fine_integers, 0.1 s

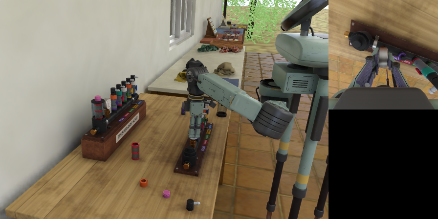R 553 72 925, 0 0 -100, 18 -98 0, 19. Base. Camera 559 1189 1459, 10 -93 -36, -99 -12 2
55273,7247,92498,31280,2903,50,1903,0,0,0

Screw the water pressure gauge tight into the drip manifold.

55252,7140,92603,31279,-2845,49,915,0,19,0
